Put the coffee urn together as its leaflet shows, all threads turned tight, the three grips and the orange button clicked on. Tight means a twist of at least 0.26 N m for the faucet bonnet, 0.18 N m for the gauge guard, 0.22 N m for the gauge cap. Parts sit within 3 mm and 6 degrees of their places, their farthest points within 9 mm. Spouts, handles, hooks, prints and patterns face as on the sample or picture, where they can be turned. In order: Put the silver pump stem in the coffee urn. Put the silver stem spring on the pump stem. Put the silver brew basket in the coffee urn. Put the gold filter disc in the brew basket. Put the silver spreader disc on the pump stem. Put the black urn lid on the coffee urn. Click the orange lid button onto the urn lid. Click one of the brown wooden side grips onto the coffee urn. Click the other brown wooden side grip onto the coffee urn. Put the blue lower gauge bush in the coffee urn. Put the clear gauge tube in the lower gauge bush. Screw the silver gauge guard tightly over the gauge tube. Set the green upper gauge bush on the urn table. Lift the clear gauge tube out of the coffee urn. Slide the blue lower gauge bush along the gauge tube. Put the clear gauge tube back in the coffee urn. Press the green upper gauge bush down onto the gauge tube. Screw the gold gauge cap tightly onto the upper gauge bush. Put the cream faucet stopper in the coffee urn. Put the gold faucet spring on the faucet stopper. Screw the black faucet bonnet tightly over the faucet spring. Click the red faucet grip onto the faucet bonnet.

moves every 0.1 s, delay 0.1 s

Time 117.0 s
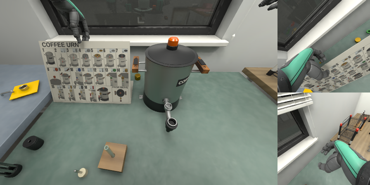C546 R598507351466576555591511540035t515522625i524571626m507572625r490540566l479539560e620508243 L438540368499596472497472404033t515477624i524430625m506430625r490460566l478461559e410506281 E502530

L499509495t500496500i500504500m500504500
Lt500496500i500504500m500504500
Lt500496500i500504500m500504500
Lt500496500i500504500m500505500
Lt500496500i500504500m500505500
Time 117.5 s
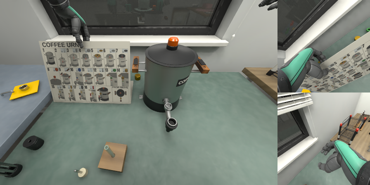C546 R598507351466576555591511540035t515522625i524571626m507572625r490540566l479539560e620508243 L437544367499596473497473404020t515471624i524436625m506436625r490460566l478461559e407508279 E502530

L500499499t500496500i500504500m500505500
Lt500495500i500504500m500505500
Lt500495500i500504500m500505500
Lt500495500i500504500m500505500
Lt500495500i500504500m500501500
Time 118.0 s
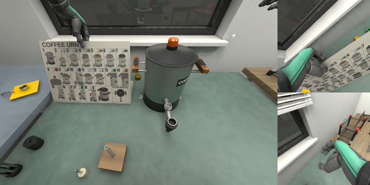C546 R598507351466576555591511540035t515522625i524571626m507572625r490540566l479539560e620508243 L438544367499596473497473404006t515464625i524442625m507444625r490460566l478461559e407508279 E502530

Lt500495500i500504500m500499500
Lt500495500i500505500
Lt500498500i500501500m500501500
Lt501488496i498505498m499506498r500499499l501500499
Lt502478490i497510495m499511495r500500497l501500497
L500498496t503472486i497514494m499513493
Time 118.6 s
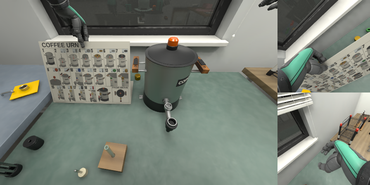C546 R598507351466576555591511540035t515522625i524571626m507572625r490540566l479539560e620508243 L438543367499596473497473404000t516460625i524445626m506445625r490460565l479461559e407508279 E502530

L499494490i497514494r500500497l501500497
L499490484i497515494m499514493r500500497e488494489
L499489480r500500497l500500498e486492486
L500489477r500500497l500500498
L499490475
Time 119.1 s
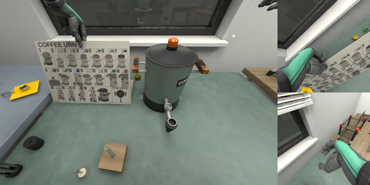C546 R598507351466576555591511540035t515522625i524571626m507572625r490540566l479539560e620508243 L437541362499596473497473404000t516458624i525446625m509446625r491460561l479461555e403506276 E502530

L499490475t502473487i496513494m496512493r500499497l500499498
L499491475
L499492477
L499493478m499512494r499499499l500499499
L499494481
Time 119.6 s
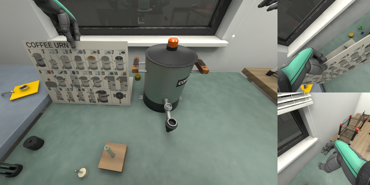C546 R598507351466576555591511540035t515522625i524571626m507572625r490540566l479539560e620508243 L437537349499596473497473404000t515459624i525447625m505447625r491459557l479460552e395506268 E502530

L500496484
L500497490r500498499l500499499
hold
L500498499
hold
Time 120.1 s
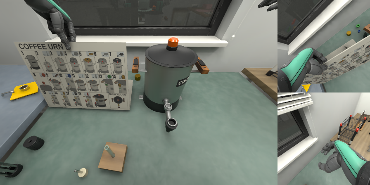C546 R598507351466576555591511540035t515522625i524571626m507572625r490540566l479539560e620508243 L437536343499596473497473404000t515459624i525447625m505446625r490457556l478458551e391507264 E502530

hold
L500486500
L499473501e508488502
L499463505500499500500e514483505
L499463510499497500500e519482508
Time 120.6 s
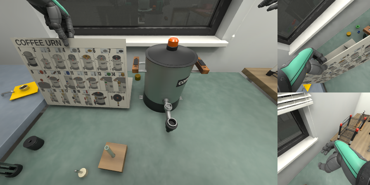C546 R598507351466576555591511540035t515522625i524571626m507572625r490540566l479539560e620508243 L436531343499596473497473404000t515459624i525447625m505446625r490457556l478458551e393505265 E502530

L498466515499492500500
L497470518500486500500t504472487i496513494
L495478515500482500500
L494485511500481500500
L493491506500480501500
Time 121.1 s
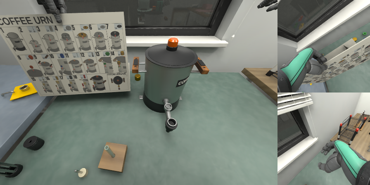C546 R598508351466576555591511540035t515522625i524571626m507572625r490540566l479539560e620508243 L435516350504596472514472405000t515459624i525447625m505447625r490457556l478458551e403497270 E502530

L494495502500480501500
L496497499500479501500
L497499497500479500500e503495498
L498500496500480500500
L500502495500480500500
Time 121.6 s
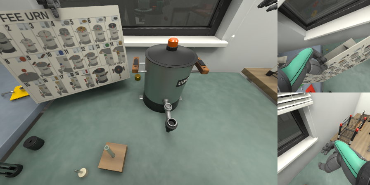C546 R598507351466576555591511540035t515522625i524571626m507572625r490540566l479539560e620508243 L433514352513596475546472416000t515459624i525448625m505447625r490457556l478458551e407494271 E502530

L502503494500480501500
L503505493500480501500t504471486i495514493m500511494
L505507492499480500500
L508511492499480500500e502498499
L511516490499480500500i499513494m499510495
